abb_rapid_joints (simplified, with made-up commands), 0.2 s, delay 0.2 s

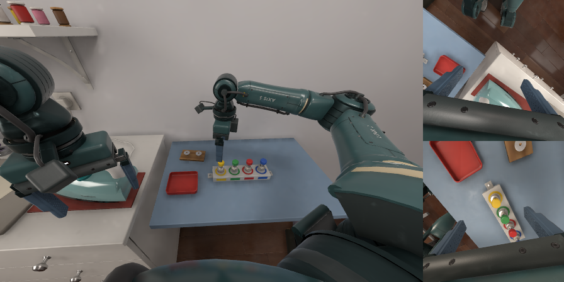R joints 91 58 -82 110 -87 98 3, 431 -261 171, 1 0 -100, 76 -65 1, 110. L joints 104 30 -80 117 -71 100 -91, 343 75 247, 0 0 -100, 0 100 0, 110. Torso joints 353. Base. Camera 105 -41 495, 70 -38 -61, -48 -88 0
T_ROB_R: MoveAbsJ [91.4,58.1,-82.3,109.7,-86.8,98.0,2.6], v10, fine, tool0;
T_ROB_R: g_MoveTo 110.0;
T_ROB_L: MoveAbsJ [104.0,30.4,-80.0,116.5,-71.2,99.6,-91.2], v10, fine, tool0;
T_ROB_L: g_MoveTo 110.0;
Set_torso [353.0];
Set_base [0.0,0.0,0.0];

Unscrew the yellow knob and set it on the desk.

T_ROB_R: MoveAbsJ [91.0,58.5,-82.3,109.5,-87.1,97.9,13.5], v20, fine, tool0;
T_ROB_R: g_MoveTo 70.0;
